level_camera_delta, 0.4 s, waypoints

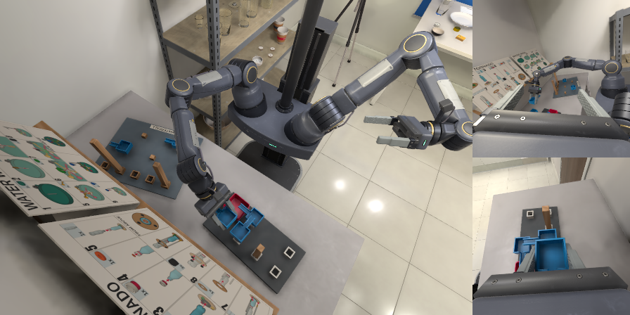R 4 820 250, 50 75 -43, -66 0 -76, 52. L 415 546 431, -99 7 13, 15 39 91, 110. Base. Camera 1021, 3 86 51, 100 -4 0

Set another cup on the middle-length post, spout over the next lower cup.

R503501498500500500490 L503501497500500500500 B505583499
